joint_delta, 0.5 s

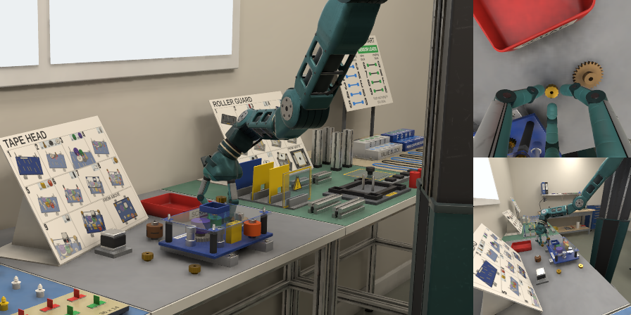R joints 60 30 52 39 -69 102, 374 -385 885, 0 0 -100, -99 -12 0, 31, tips 0 -24 152, 21 12 153, -20 12 152. Torso joints 835. Base. Camera 201 1552 1401, 7 -98 -19, -100 -8 3

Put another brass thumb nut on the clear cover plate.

R499520420517547457501t500500500i499500499m500500500 B500500500
